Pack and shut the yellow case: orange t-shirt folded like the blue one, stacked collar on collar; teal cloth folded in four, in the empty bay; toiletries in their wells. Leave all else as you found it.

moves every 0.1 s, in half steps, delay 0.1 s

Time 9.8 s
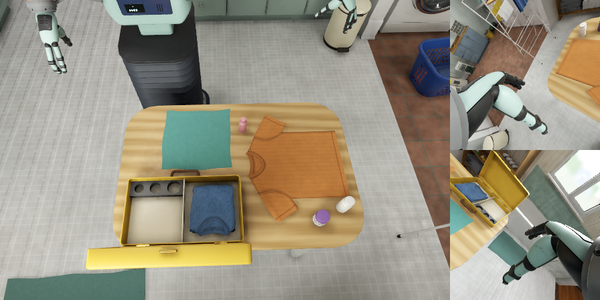C563 R389650399500600500504500400081t513490603i518589604m503590605e318616447 L580650434475597508408474529081t513510603i518411604m503410605e552621508

R499522502t500506501i500496501m500498500 L450522488498514496500t500494501i500504501m500502500
R500530500499500502500t500502501i500498501m500498500 L436528483498518496500t500498501i500502501
R500536500t500509502i500494502m500495500 L425534478498524496500t500491502i500506502m500505500
R500540500501500503500t500501500i500499500m500497500 L419538477495526497500t500499500i500501500m500503500
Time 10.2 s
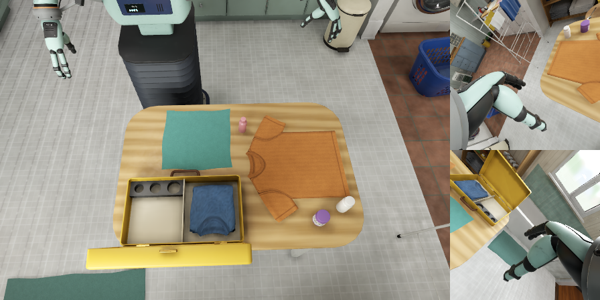C563 R390657399499600500504500400081t513493604i518586605m503588605e318618446 L568656431479597509412477541081t513507604i518413605m503412605e551620510

R501540498i500499500 L416540477495526497500i500501500
R502542501t500499500m500498500 L418540475495526497500t500501500m500502500
R502542501499500502500t500502500i500503499m500499500 L418540475495526497500t500498500m500501500e515518474
R503540499t500510501i500499500m500496500 L416540477498526496500t500489501i500501500m500504500
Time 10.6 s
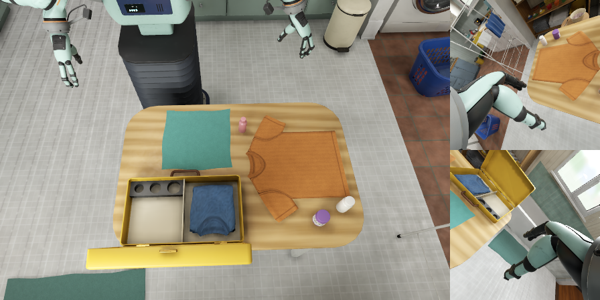C563 R390667398497600500504500400076t513495605i518582606m503584605e318621443 L550666425485598510421482558076t513505605i518418606m503415605e552621509

R503540499501500503500t500502500i500501499m500498500 L416540477498526496500t500498500i500499499m500502500
R501542498t500500499i500501499m500497500 L418542475495524497500t500500499m500503500
R501542498499500502500i500503498 L418540475495524497500t500503499i500496498m500502500
R502540501t500500499i500504498m500497500 L416540477495526497500t500500499i500496498m500503500
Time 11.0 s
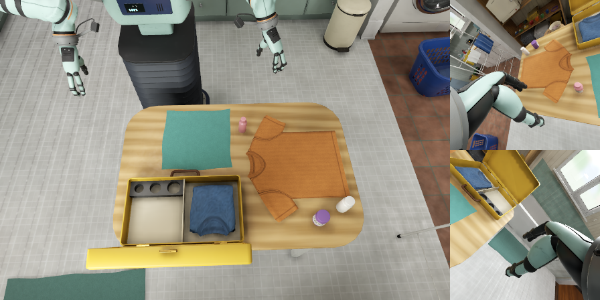C563 R391676397495600500504500400069t513499605i517579607m503581605e319625440 L532676419491599510433487573069t513501605i517421607m504418605e556626500

R502540501499500502500t500501500i500504498 L416540477495526497500t500499500i500496498
R502540501t500503500i500501498m500497500 L416540477496526495500t500498500i500499498m500503500
R503540499501502503500t500512501i500502500m500497500 L419540477498526496500t500489501i500498500m500503500
R501540498t500503500i500505498m500498500 L418540475497526498500t500497500i500495498m500502500
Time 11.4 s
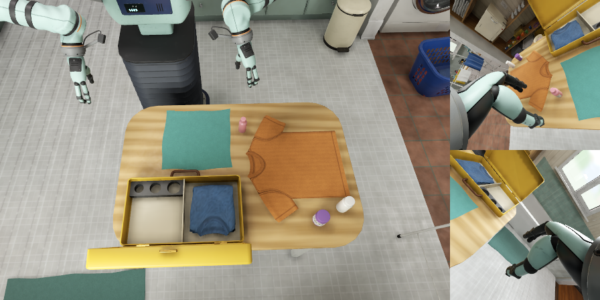C563 R392686397494600500504500400066t513500604i517579607m504578605e320629437 L514686413497600509449491585066t513500604i517421607m504421605e558635483

R501542498499500502500i500500499m500498500 L416540477495526497500i500500499m500502500
R502542501t500498500i500495499m500497500 L417540480496526495500t500501500i500505499m500503500
R502540501499500502500i500495499m500498500 L418542478496524495500i500505499
R502540501501500503500t500502500m500497500 L418540478495524497500t500498500m500503500
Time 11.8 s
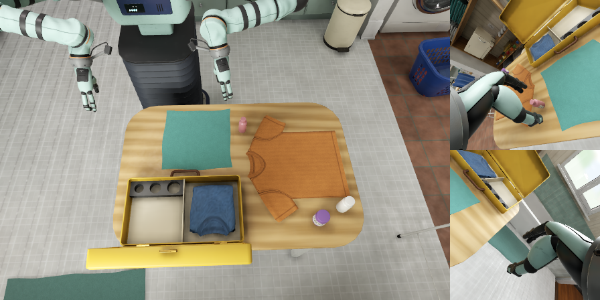C563 R392696396492600500504500400060t513503605i517577607m504575605e322633433 L496696407502600507466494594060t513496605i517423607m504424605e555648464

R503540499t500504500i500503499m500499500 L418540478495526497500t500497500i500496499
R503540499499500502500t500515499i500497501m500494500 L419540477496526495500t500485499i500503501m500506500
R503536499t500502500i500497500m500498500 L424538480495524497500t500498500i500503500m500502500
R500532500499500502500i500498499m500498500 L434532484497520498500i500502499m500501500
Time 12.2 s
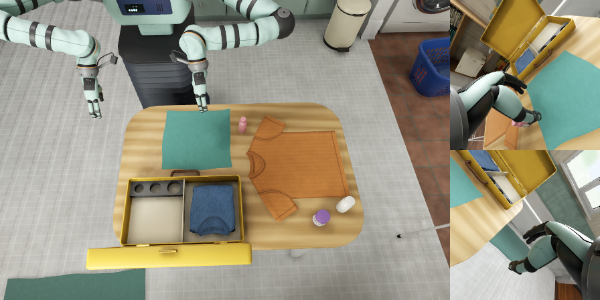C563 R393706396490600500504500400050t513511604i517576606m504572605e325638430 L478705402507600503485498599050t513489605i517424606m504429605e545660447

R501524503 L450524488497516498500i501500499
R501516503i501498500 L467516492497512498500i501502500
R502506501t500499500 L482508498i500504500
Ri500497500
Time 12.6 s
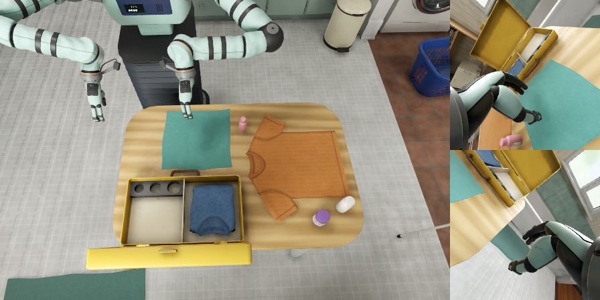C563 R393711396490599500504500400052t513508605i518574605m504571605e326642428 L468711399509600501496500600052t513492605i518426606m504429605e536668440

hold
R501498503
hold
hold
R501494503 L502498501
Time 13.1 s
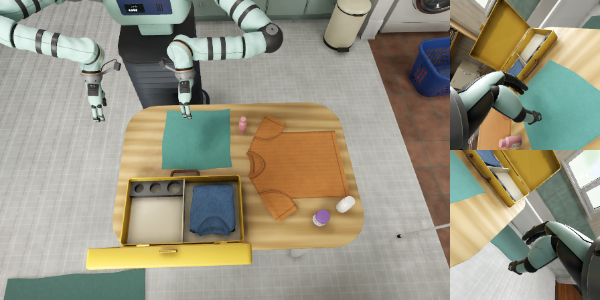C563 R393711396490599499504500400051t513508605i517571605m504571605e326642428 L468711399509600500496500600051t513492605i517429605m504429605e536669440

R499494504
hold
L501496503
hold
hold
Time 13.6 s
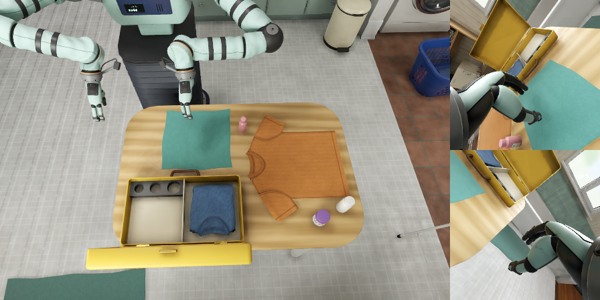C563 R393711396490599499504500400051t513508605i517571605m504571605e326642428 L468711399509600500496500600051t513492605i517429605m504429605e536669440

B500502500
B501507500
B503514500
B504522500
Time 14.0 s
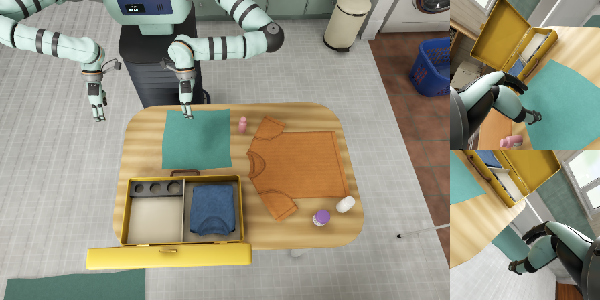C563 R395711396490600499504500400051t513508605i517571605m504571605e330642427 L470711398509600500496500600051t513492605i517429605m504429605e540668439

B505529499
B506536499
B507543500
B508548500
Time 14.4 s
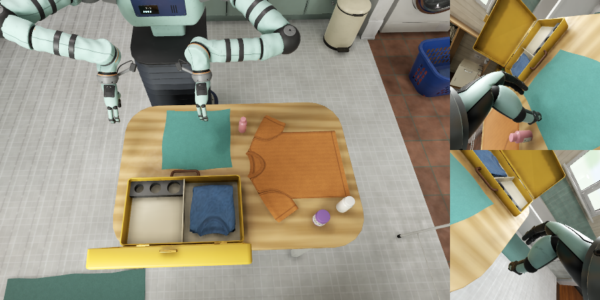C563 R409711394490600499503500400051t513508605i517571605m504571605e340642426 L484711396509600500496500600051t513492605i517429605m504429605e550669438

B510553499
B511558499
B511562499
B511565499
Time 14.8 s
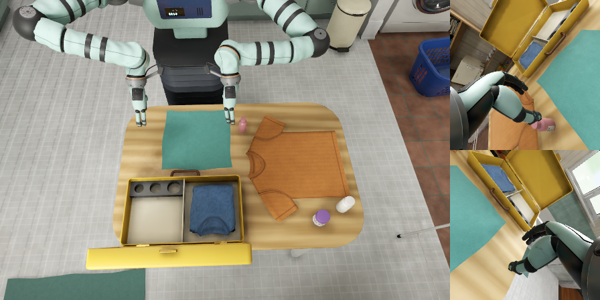C563 R433711391490600500503500400051t513508605i517571605m504571605e364642423 L508711393509600500496500600051t513492605i517429605m504429605e574669435

B511567499
B511568500
B512569500
B512568499
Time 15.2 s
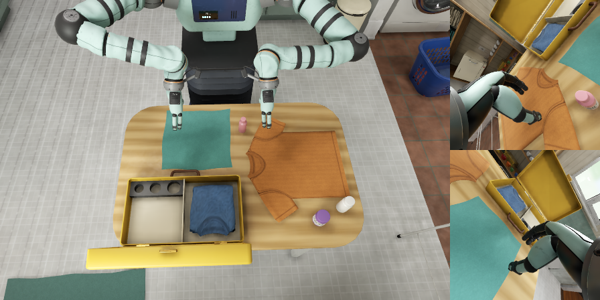C563 R464711387490599499503500400051t513508605i517571605m504571605e393642420 L539711389509600500496500600051t513492605i517429605m504429605e604668431

B512566499
B511564499
B511562499
L498496503 B510558499
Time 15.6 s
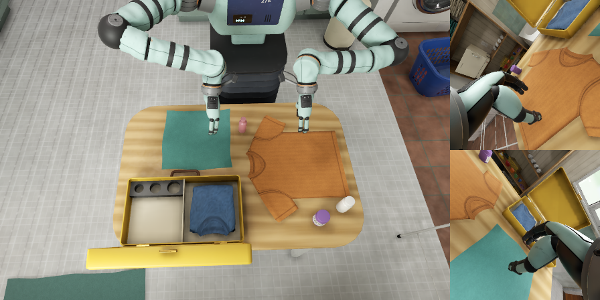C563 R493711383490599500503500400051t513508605i517571605m504571605e423642416 L569711385509600500497500600051t513492605i517429605m504429605e633669426

B509553499
R496498502500500500500 B508548500
B507542500
B506536499
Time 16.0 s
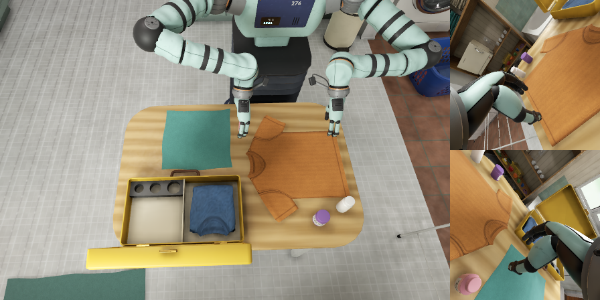C563 R517711380490599500503500400051t513508605i517571605m504571605e447642413 L592711382509600500497500600051t513492605i517429605m504429605e657669423

B505529499
B504522500
B503514500
B501507500
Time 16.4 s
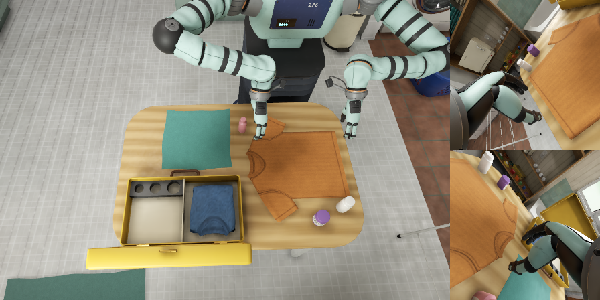C563 R529711378489599500502500400051t513508605i517571605m504571605e462642411 L604711380508600500497500600051t513492605i517429605m504429605e672668420

hold
hold
hold
hold
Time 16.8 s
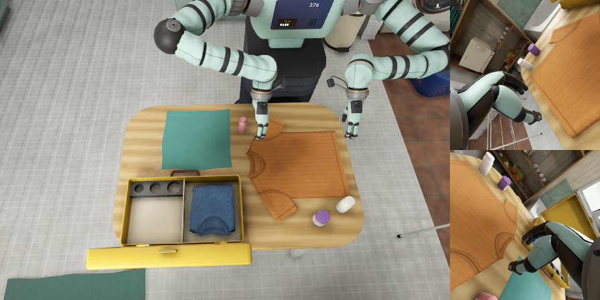C563 R529711378490599500502500400051t513508605i517571605m504571605e463642411 L604711380509600500497500600051t513492605i517429605m504429605e673668420

hold
hold
Re494522501
Re489540502
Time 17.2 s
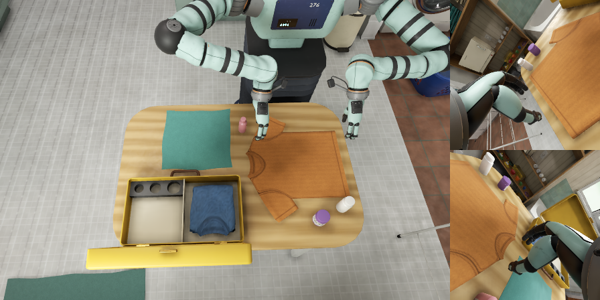C563 R529711378490599500502500400051t513508605i517571605m504571605e463642411 L604711380509600500497500600051t513492605i517429605m504429605e673669420

Re489540502
hold
hold
hold
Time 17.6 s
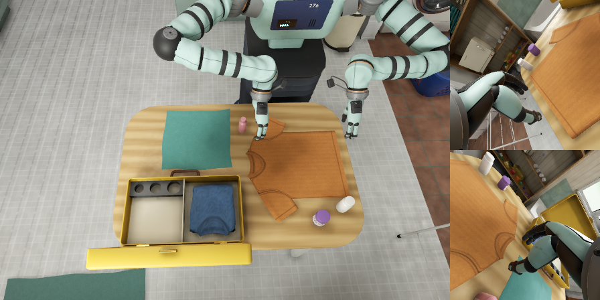C563 R529711378490599500502500400051t513508605i517571605m504571605e460649411 L604711380509600500497500600051t513492605i517429605m504429605e673669420

hold
hold
L501510503
L501526503501500503500
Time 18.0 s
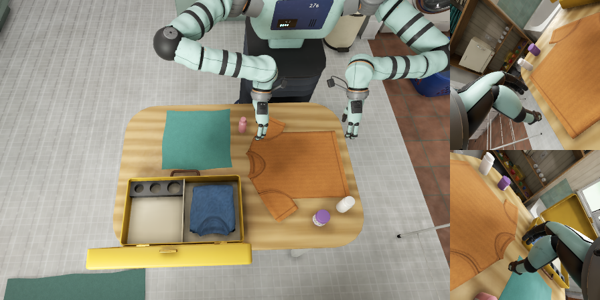C563 R529711378490599500502500400051t513508605i517571605m504571605e460649411 L604711380509600500497500600051t513492605i517429605m504429605e673669420

L501542503499500504500
L502556504499500504500
L504566505498500506500
L503572507498500506500
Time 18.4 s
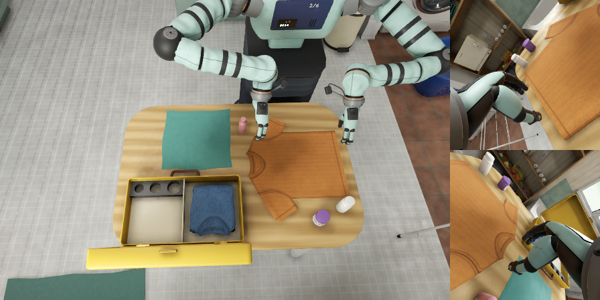C563 R529711378490599500502500400051t513508605i517571605m504571605e460649411 L604723380506600501497500600051t513492605i517429605m504429605e673675423

L501568506500500507500
L502560504500500507500
L502546504
L501532503498500503500
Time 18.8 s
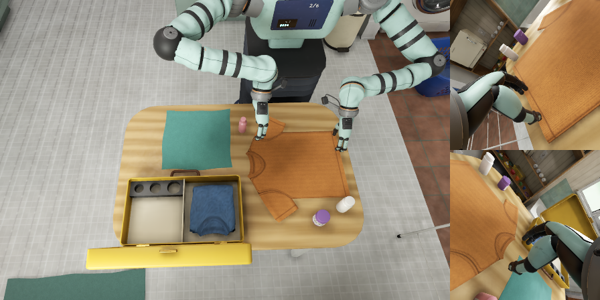C563 R529711378490599500502500400051t513508605i517571605m504571605e460649411 L605738381501600501497499600051t513493605i517429605m504428605e674685428

L501518503
L499508504
L499502502
L499502502
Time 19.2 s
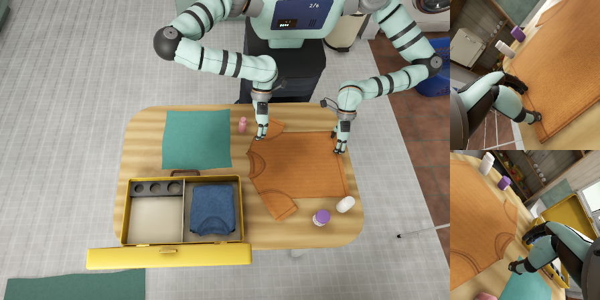C563 R529711378490599500502500400051t513508605i517571605m504571605e460649411 L605742381500600500497500600051t513493605i517429605m504428605e674688430

hold
L501502503
hold
Lm500501500
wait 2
Li501500500
R502500504502502497500
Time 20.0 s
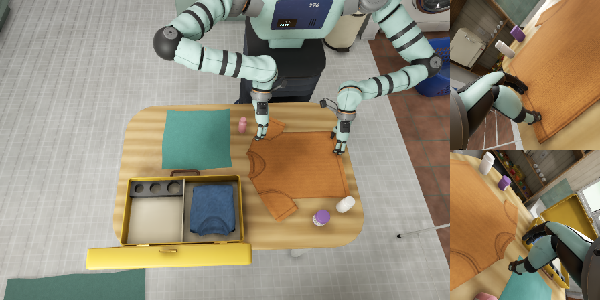C563 R529711378490599500502500400051t513508605i517571605m504571605e461649411 L605742381500600500497500600051t513493605i517429605m504429605e674688430

R510506507507504490500 Lm500501501
R515514510510508482500e496508502
R522518515515512474500e495506504
R528520519521516466500e495508504
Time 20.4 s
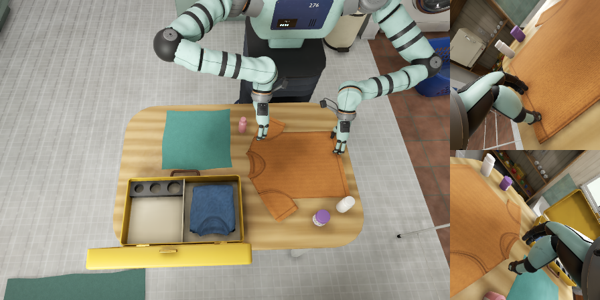C563 R531713379497600504499504400051t513508605i517571605m504571605e460650411 L605742381500600500497500600051t513493605i518429605m504429605e674688430

R535522524528522459500e492512504
R542522526535530451500e492512504
R552514530541538443500e494516505 Li499500500
R560504533549546434500e489520509
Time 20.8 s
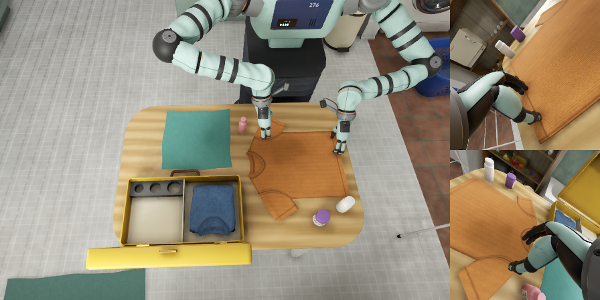C563 R540718385530593523487528405051t513508605i517571605m504571605e459652412 L605742381500600499497501600051t513493605i518429605m504429606e674688430

R567488533560556430500e489520509 Lt500500499
R572468529572566423500e490518508 Lm500501500
R573448518583572421500e494516505
R569428506593574420500e494520505
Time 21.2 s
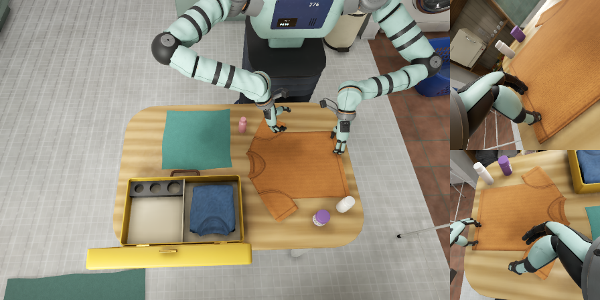C563 R559714392587540529481581445051t513507605i517571605m504571605e457657414 L605742381500600499497501600052t513493604i517429605m503429605e674688430

R558414493600576420500e496520507
R545410480609576422500e497520505 Lt500500501i501500500
R530412463616574422500e498522503 Lt500499501
R512424447620574422500e501526503
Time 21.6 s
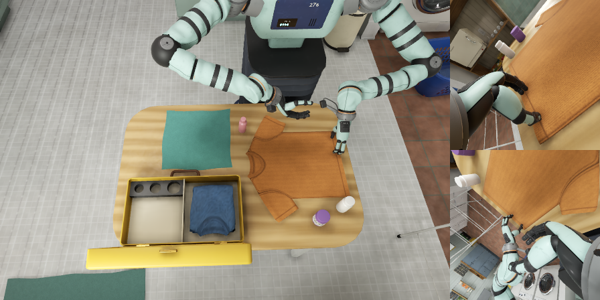C563 R570696389597483485519598512051t513507605i517571605m504571605e457659415 L605742381500600499497501600052t513493604i517429605m503429605e674688430

R492442437624574425500e499528504
R477464434624570425500e499528504
R462490431621570425500e501526503
R451514437617572427500e501524503
